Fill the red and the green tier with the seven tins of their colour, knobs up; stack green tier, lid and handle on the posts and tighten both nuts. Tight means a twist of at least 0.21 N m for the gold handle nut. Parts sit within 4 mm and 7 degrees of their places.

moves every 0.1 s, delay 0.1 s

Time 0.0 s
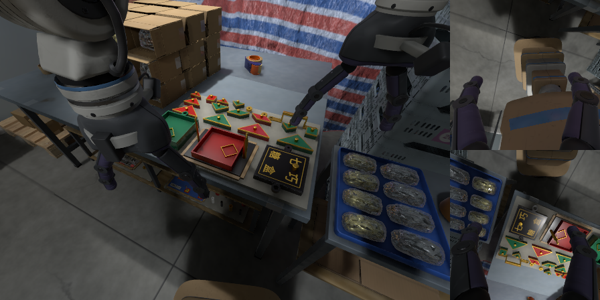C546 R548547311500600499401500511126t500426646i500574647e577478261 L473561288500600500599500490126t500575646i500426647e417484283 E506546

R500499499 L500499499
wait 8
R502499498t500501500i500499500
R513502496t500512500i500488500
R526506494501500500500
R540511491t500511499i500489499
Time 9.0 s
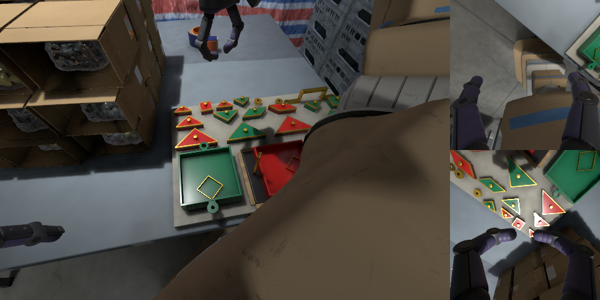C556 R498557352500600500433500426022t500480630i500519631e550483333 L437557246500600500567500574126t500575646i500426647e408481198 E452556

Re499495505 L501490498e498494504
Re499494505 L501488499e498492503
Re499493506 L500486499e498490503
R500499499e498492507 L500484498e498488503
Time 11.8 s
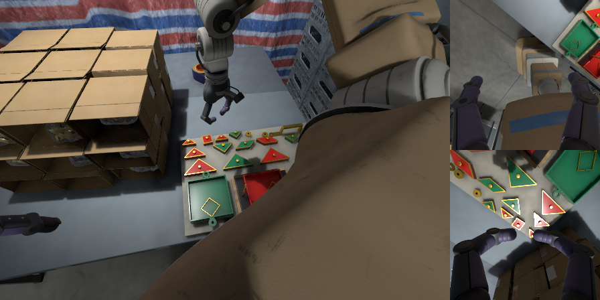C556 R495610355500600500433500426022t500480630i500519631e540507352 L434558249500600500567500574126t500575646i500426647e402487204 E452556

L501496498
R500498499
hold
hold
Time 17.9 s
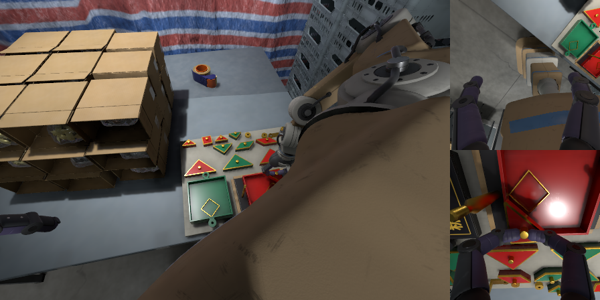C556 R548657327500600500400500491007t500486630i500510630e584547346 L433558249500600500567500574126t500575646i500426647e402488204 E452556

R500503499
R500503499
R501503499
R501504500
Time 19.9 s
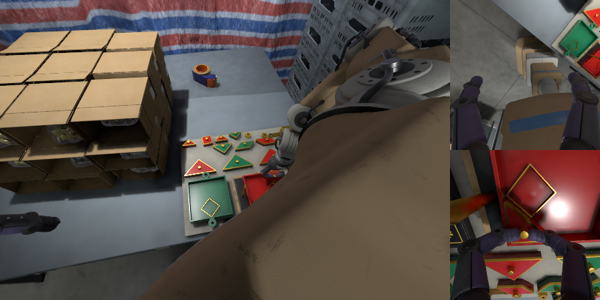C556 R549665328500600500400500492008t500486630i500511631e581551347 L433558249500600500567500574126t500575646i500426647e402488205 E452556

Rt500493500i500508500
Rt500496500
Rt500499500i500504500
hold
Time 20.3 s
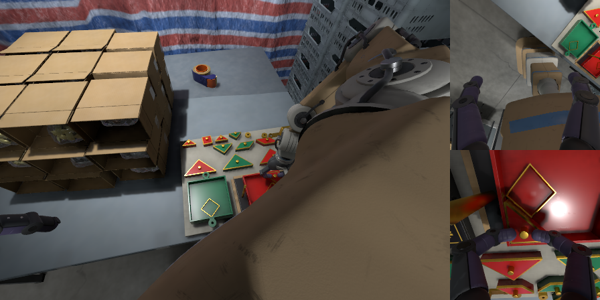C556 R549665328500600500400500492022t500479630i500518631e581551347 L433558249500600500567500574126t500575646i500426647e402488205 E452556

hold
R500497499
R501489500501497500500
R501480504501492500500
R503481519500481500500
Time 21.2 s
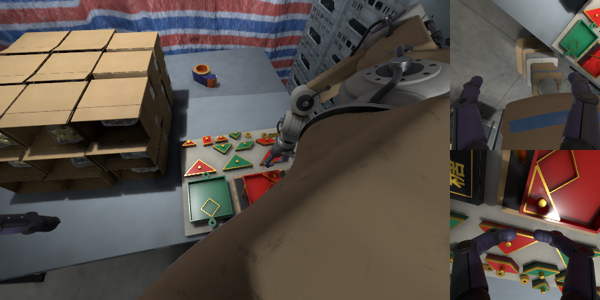C556 R551658341500600500411500454022t500480630i500519631e587545345 L433558249500600500567500574126t500575646i500426647e402488205 E452556

R503514521501481500500
R502511507501491500500
R501503501
R500499499
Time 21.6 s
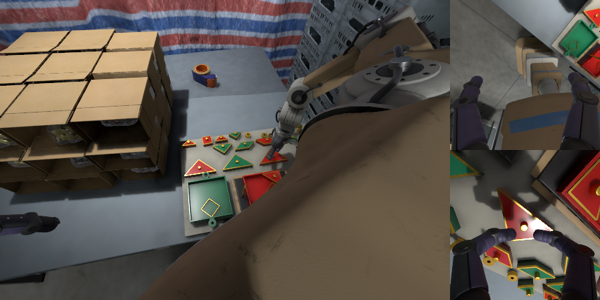C556 R553663353500600499431499427022t500480630i500519631e584547346 L433558249500600500567500574126t500575646i500426647e402488204 E452556

hold
R500499498
R500504499
R500509499
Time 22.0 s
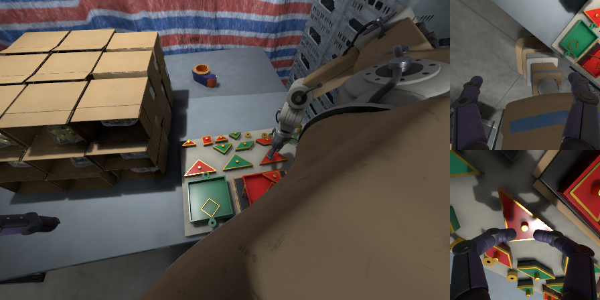C556 R553663353500600500431500427022t500480630i500519631e584547346 L433558249500600500567500574126t500575646i500426647e402488204 E452556

R500511498
R500510498t500506500i500495500
R500506499
R500502499i500495500
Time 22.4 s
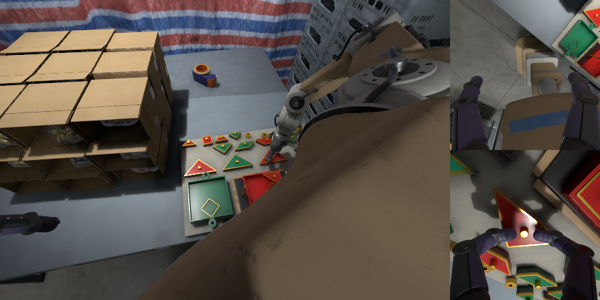C556 R553668353500600500431500427021t500481630i500518631e581549347 L433558249500600500567500574126t500575646i500426647e402488204 E452556

Rt500503500i500495500
Rt500502500i500495500
Rt500497500i500495500
Rt500500499i500497498
Rt500503497i500494496
R500497499t500507496i500492494
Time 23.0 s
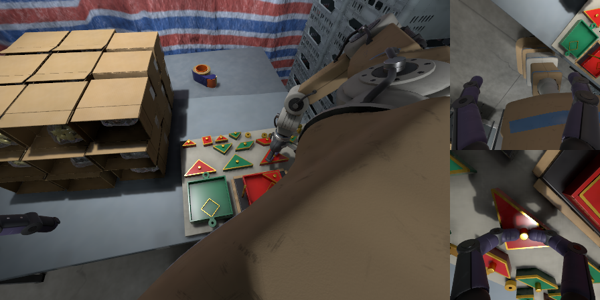C556 R553669353500600500431500427010t500484630i500511631e581550348 L433558249500600500567500574126t500575646i500426647e402488204 E452556

R500485498
R500471498t500507497i500492496
R498465494
R496467488
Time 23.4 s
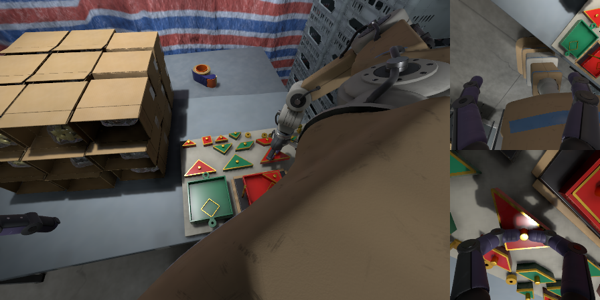C556 R553665352500600500431500427008t500486629i500511630e584547346 L433558249500600500567500574126t500575646i500426647e402488204 E452556

R490476475i500491495
R484486463
R480494452
R479497445
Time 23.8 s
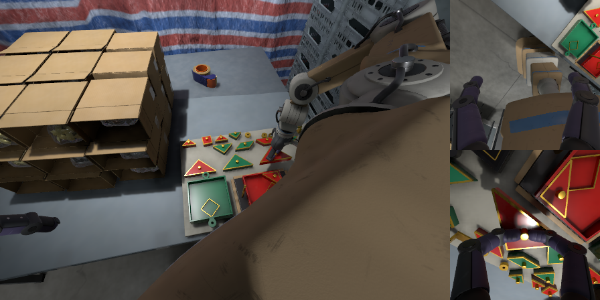C556 R548653343499600500431500427008t500487629i500511630e587544344 L433558249500600500567500574126t500575646i500426647e402488204 E452556

R480498440
R485499439e462525514
R493500442
R501500448
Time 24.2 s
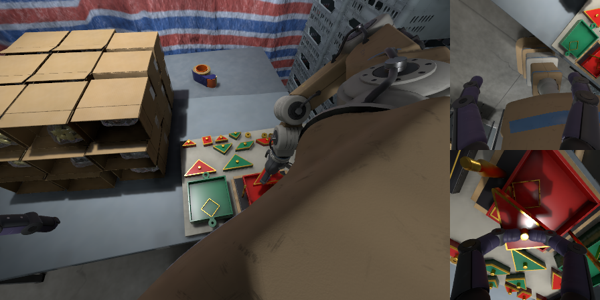C556 R541653319500600500431500427007t500487629i500511630e576552350 L433558249500600500567500574126t500575646i500426647e402487204 E452556

R504506460
R504511476
R503509488
R501503496
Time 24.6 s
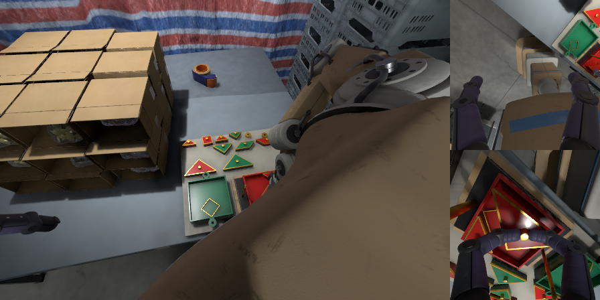C556 R541656303500600500431500427007t500487629i500511630e566563350 L434558249500600500567500574126t500575646i500426647e402487205 E452556

hold
hold
hold
hold
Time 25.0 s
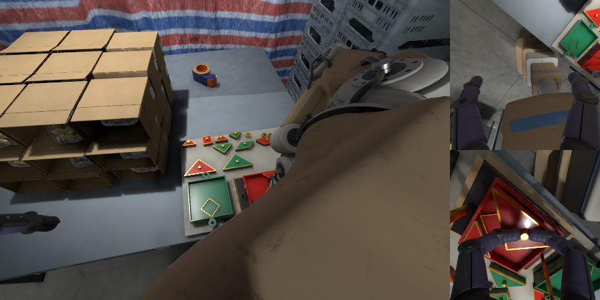C556 R541657302500600500431500427008t500487629i500511630e567564350 L433558249500600500567500574126t500575646i500426647e402487205 E452556

hold
R500500498
R500502498500499500500
R500503498
R501504499
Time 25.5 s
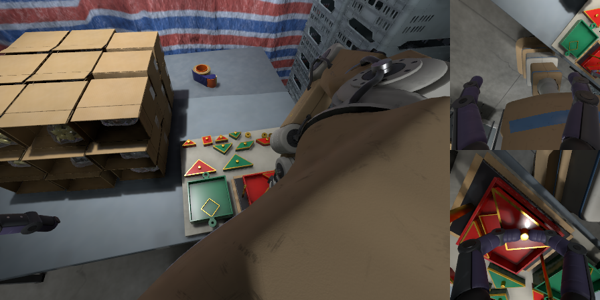C556 R541658302500600500432500427008t500487629i500511630e567564349 L433558249500600500567500574126t500575646i500426647e402487205 E452556

R501504499
R500504498
R500504497
R501504497
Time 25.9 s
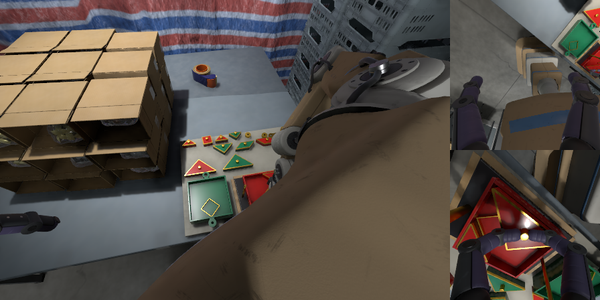C556 R541660302500600500432500427008t500487629i500511630e568565349 L433558249500600500567500574126t500575646i500426647e402487205 E452556

R500504498
R500504498
R500504498
R501504498
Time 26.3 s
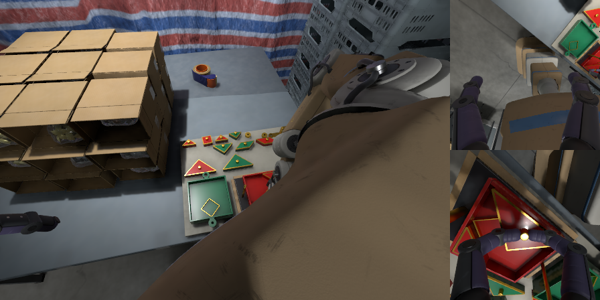C556 R541663301500600500432500427008t500487629i500511630e568566348 L433558249500600500567500574126t500575646i500426647e402487205 E452556

R501504499
R501502499
hold
R500499498
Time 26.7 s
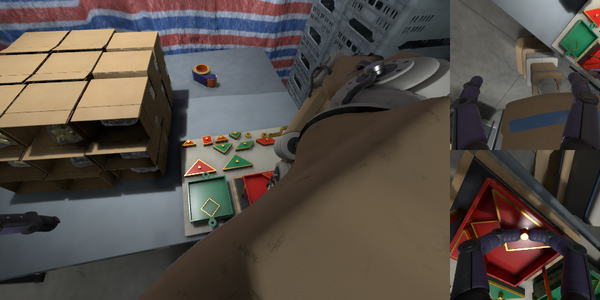C556 R542664301500600500432500427008t500487629i500511630e568567347 L433558249500600500567500574126t500575646i500426647e402487205 E452556

hold
hold
hold
R500499499t500504498i500492496
Rt500502499i500497498
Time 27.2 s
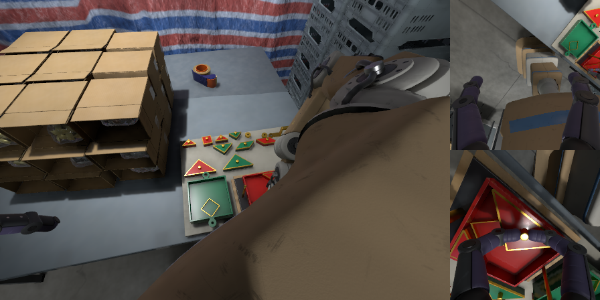C556 R542664301500600500432500427008t500487629i500511630e568567347 L433558249500600500567500574126t500575646i500426647e402487205 E452556

Rt500499500i500501500
Rt500497500i500503500
Rt500495500i500505500
Rt500494500i500507500
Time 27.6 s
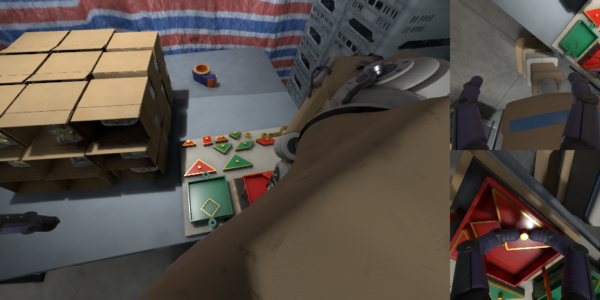C556 R542664301500600500432500427012t500484630i500513630e568567347 L433558249500600500567500574126t500575646i500426647e402487205 E452556

Rt500496500
Rt500499500i500503500
R500498499
R500489501501497500500
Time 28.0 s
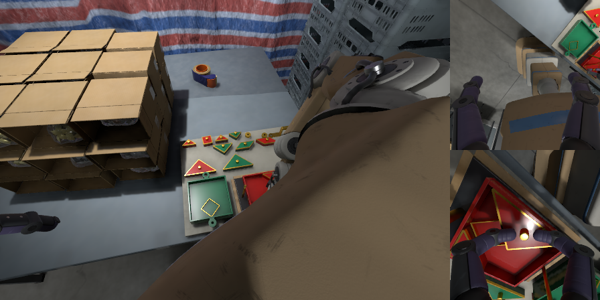C556 R542664301500600500432500427022t500480630i500519630e568567347 L433558249500600500567500574126t500575646i500426647e402487205 E452556

R499479506501492500500
R496480523500481500500
R493488540500470499500
R489494547501466499500
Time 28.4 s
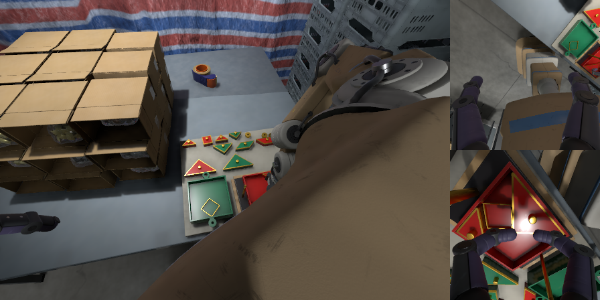C556 R540658308499600500448499415022t500481630i500519630e570562349 L433558249500600500567500574126t500575646i500426647e402487205 E452556

R484497545501466499500
R476499540500466500500
R468499534500467500500e476494510
R461498525501467500500
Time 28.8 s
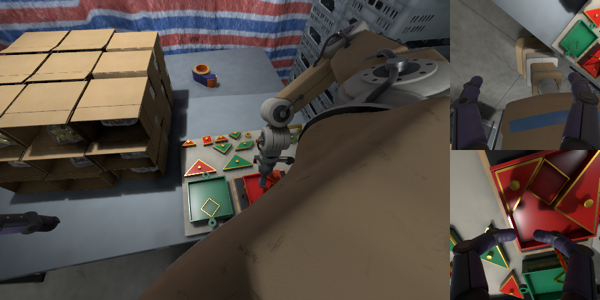C556 R532657326499600499495499400022t500481630i500519630e570554351 L433558249500600500567500574126t500575646i500426647e402487204 E452556

R454498518501465500500
R446498511501461500500
R439498508501458500500
R433498507501455500500
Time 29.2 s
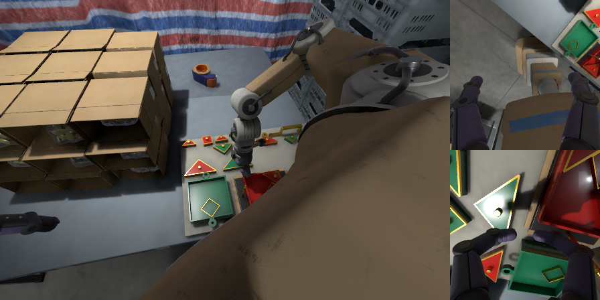C556 R512657334499600499547500412022t500481630i500519630e554555355 L433558249500600500567500574126t500575646i500426647e402487204 E452556

R433498507501455500500e434497494
R436499507501456500500
R440501507501458500500
R457508504501469500500
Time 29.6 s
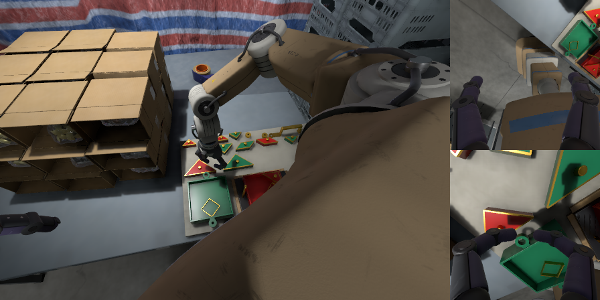C556 R488658337500600499587500451022t500481630i500519630e527554354 L434558249500600500567500574126t500575646i500426647e403487204 E452556

R476514502501481501500
R492512500501492501500
hold
hold
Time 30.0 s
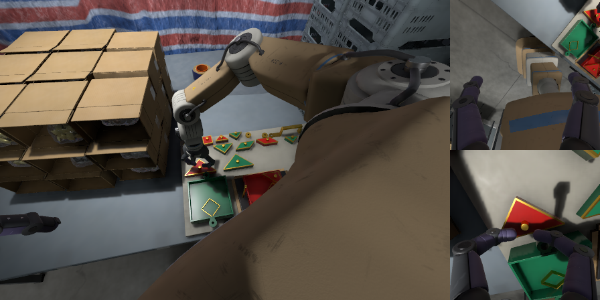C556 R475662339500600500598500481022t500481630i500519630e515557348 L434558249500600500567500574126t500575646i500426647e403487204 E452556

hold
hold
hold
R501505499
R501510499
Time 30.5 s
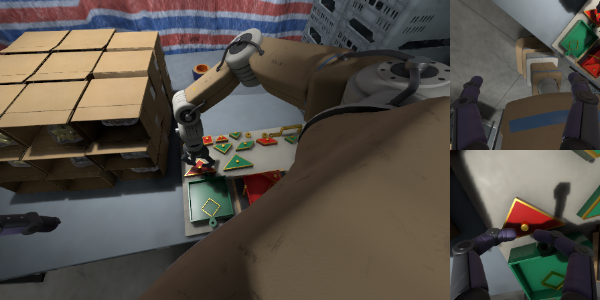C556 R475663339500600500598500481022t500481630i500519630e515557348 L434558249500600500567500574126t500575646i500426647e403487204 E452556

R501512499
R501510499t500506500i500495500
R501507498
hold
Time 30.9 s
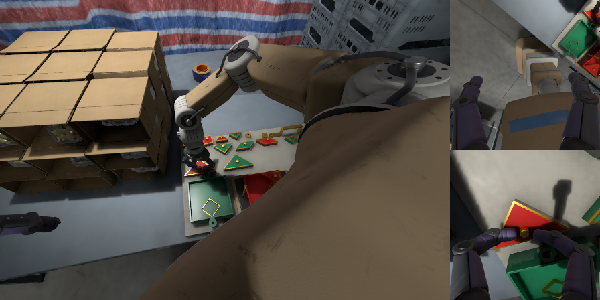C556 R475667339500600500598500481021t500481630i500519630e514560347 L434558249500600500567500574126t500575646i500426647e403487204 E452556

Rt500503500i500495500
Ri500495500
Rt500497500i500498500
Rt500500499i500497498
Rt500503498i500494496
R500496500t500506497i500491495
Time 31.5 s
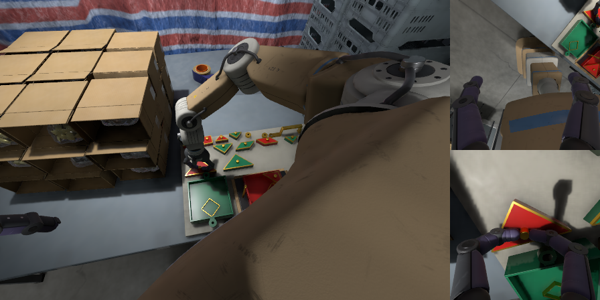C556 R475668339500600500598500481011t500485630i500512631e514561347 L434558249500600500567500574126t500575646i500426647e403487204 E452556

R500483499
R501468499500501500500t500506497i500491495
R505461498500507500500i500491496
R510463497499514500500
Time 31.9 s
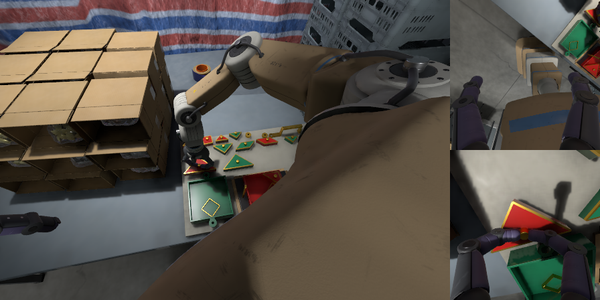C556 R475662339500600500598500481008t500486629i500511630e516557349 L434558249500600500567500574126t500575646i500426647e403487204 E452556

R521472495499520500500
R532481493500524499500
R546490490500531499500e536496511
R556496488499536500500
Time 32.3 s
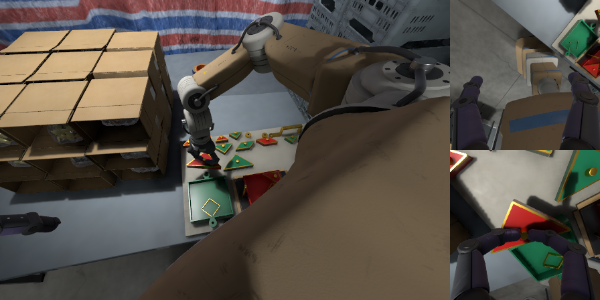C556 R483650337499600500589501455008t500487629i500511630e526551354 L434558249500600500567500574126t500575646i500426647e403487204 E452556

R561499487499538500500
R563499486499539499500
R560499483500539499500
R552499480500536500500
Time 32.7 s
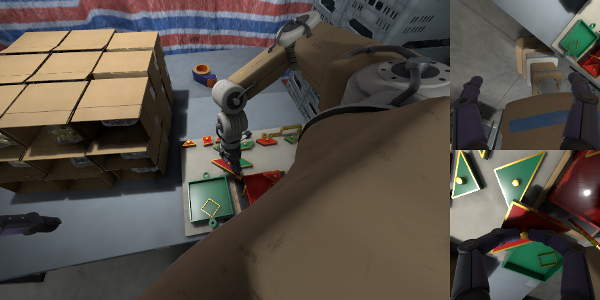C556 R508650332499600500553500415007t500487629i500511630e547552356 L434558249500600500567500574126t500575646i500426647e402487204 E452556

R540499476499531500500
R529499471499527500500
R518502466500525499500e493512499
R510506464500524499500e478518499
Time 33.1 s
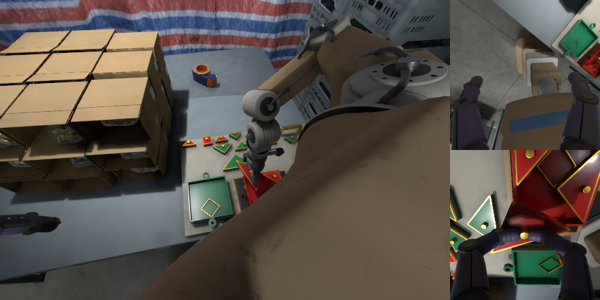C556 R525650322499600500509500400007t500487629i500511630e561554354 L433558249500600500567500574126t500575646i500426647e402488204 E452556

R505514473500518500500e483519497
R502518485499510500500
R502513494
R501504498500501500500
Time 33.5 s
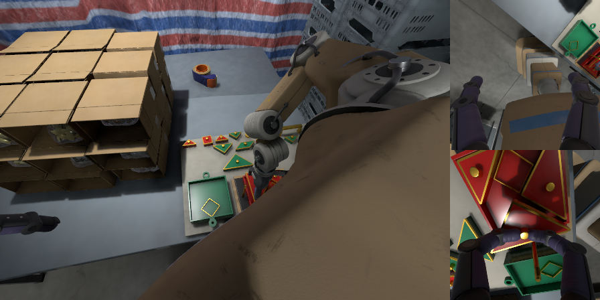C556 R529654312500600500484500401007t500487629i500511630e555561354 L433558249500600500567500574126t500575646i500426647e403487205 E452556

hold
hold
hold
hold
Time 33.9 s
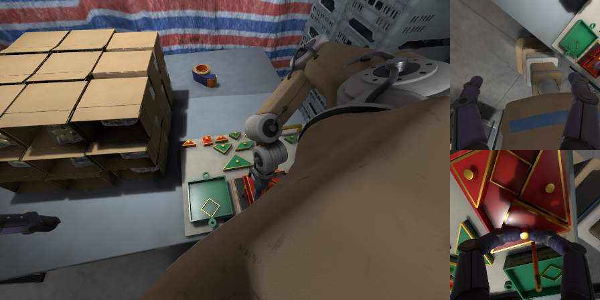C556 R529657312500600500482500402007t500487629i500511630e555562353 L434558249500600500567500574126t500575646i500426647e402487205 E452556

R499498498
hold
hold
R500499499
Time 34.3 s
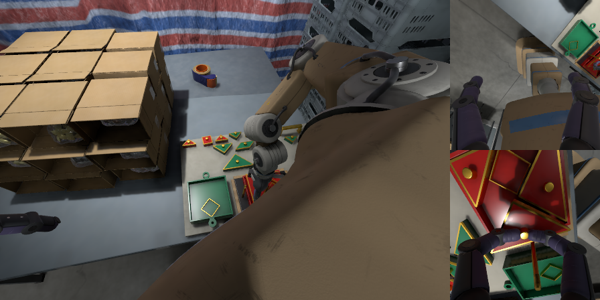C556 R528657311500600500482500402007t500487629i500511630e555562353 L434558249500600500567500574126t500575646i500426647e402487205 E452556

hold
hold
R500499498500501500500
R500501498
R500502498500501500500
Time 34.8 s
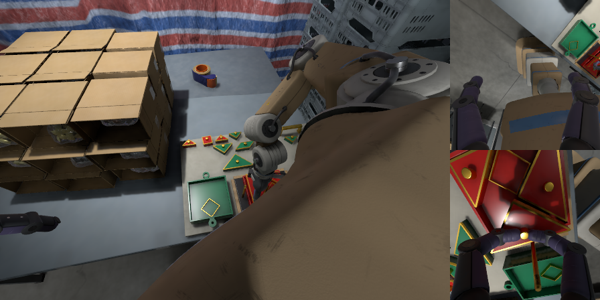C556 R528657311500600500481500402007t500487629i500511630e555562353 L434558249500600500567500574126t500575646i500426647e402487205 E452556

R500503499
R500503499
R500503499
R499504498
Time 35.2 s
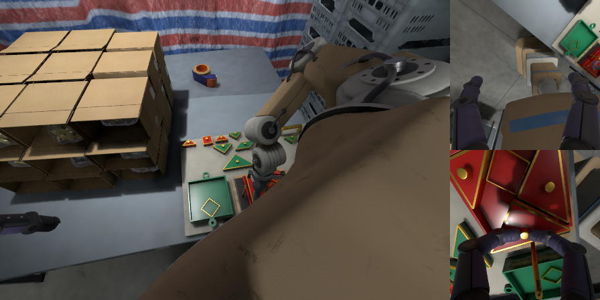C556 R528659311500600500481500402007t500487629i500511630e555563353 L434558249500600500567500574126t500575646i500426647e402487205 E452556

R499504497
R500504496
R500503497
R500504498
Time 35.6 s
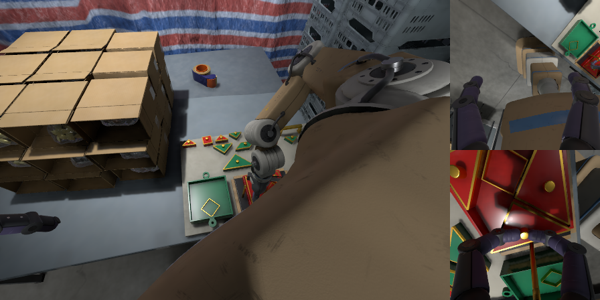C556 R528661311500600500481500402007t500487629i500511630e555564352 L434558249500600500567500574126t500575646i500426647e402487205 E452556

R500504499
R500504499
R500503499
R500503499
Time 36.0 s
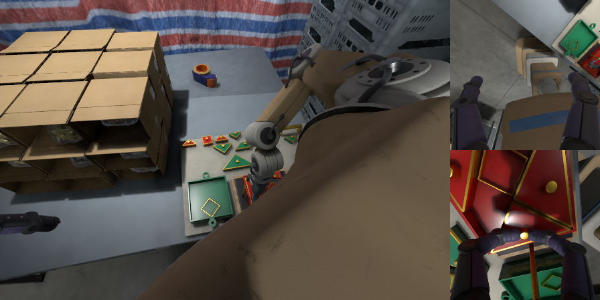C556 R528664311500600500481500402007t500487629i500511630e555566352 L434558249500600500567500574126t500575646i500426647e402487205 E452556

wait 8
Rt500504498i500494497
Rt500501499i500498499
Rt500499500i500501500
Rt500497500i500503500
Rt500495500i500507500
Rt500493500i500508500
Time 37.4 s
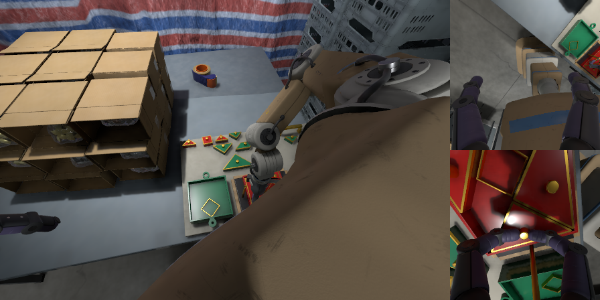C556 R528664311500600500481500402011t500485629i500512630e555566351 L434558249500600500567500574126t500575646i500426647e402487205 E452556

Rt500496500i500506500
Rt500499500i500503500
R500496499
R501487501
